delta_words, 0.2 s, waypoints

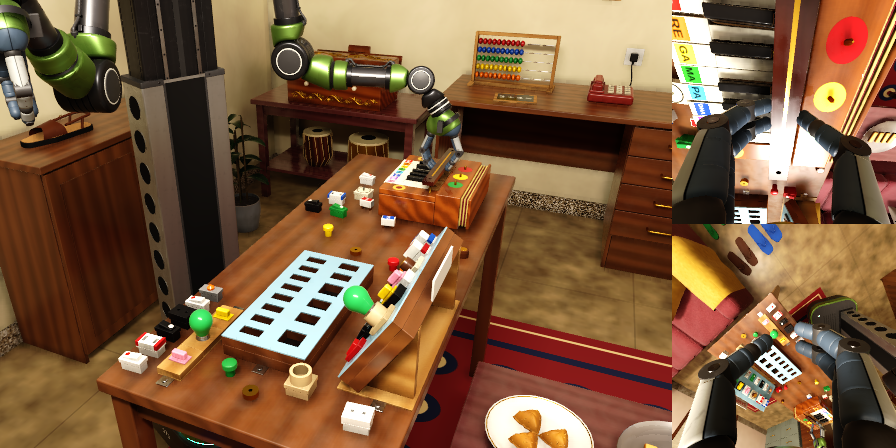R -458 241 844, 0 100 1, -54 -1 84, 24, tips 0 -21 145, 12 20 147, -12 20 147. L 284 582 1505, -1 100 -1, 91 0 -41, 25, tips 0 22 145, 12 -20 146, -12 -20 146. Base. Camera 1511, 0 45 89, 100 0 0

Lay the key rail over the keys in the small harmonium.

R right 1 tipaway 0 open 1t500501499i500500500m500500500 L down 8 ccw 1 close 15t500488496i500510497m500511497 B501500500
